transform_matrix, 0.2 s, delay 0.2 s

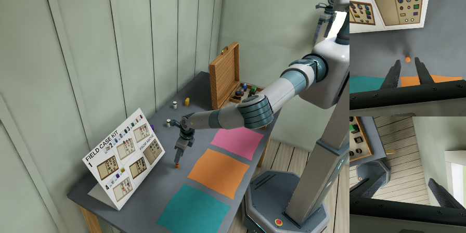R 404 -564 402, 0 0 -100, 0 -100 0, 128. L 308 745 82, 18 10 -98, 51 -86 0, 42. Base. Camera -423 1299 1045, 64 -47 -61, -59 -81 0
right matrix: 1.000 0.000 -0.002 0.404 0.000 -1.000 0.001 -0.564 -0.002 -0.001 -1.000 0.402; gripper: 0.128
left matrix: 0.842 0.506 0.184 0.308 0.495 -0.862 0.104 0.745 0.212 0.004 -0.977 0.082; gripper: 0.042
base: 0.000 0.000 0.000

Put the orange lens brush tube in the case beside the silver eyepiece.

right matrix: 1.000 0.000 -0.001 0.404 0.000 -1.000 0.001 -0.564 -0.001 -0.001 -1.000 0.402
left matrix: 0.842 0.506 0.184 0.309 0.495 -0.862 0.104 0.743 0.212 0.003 -0.977 0.081
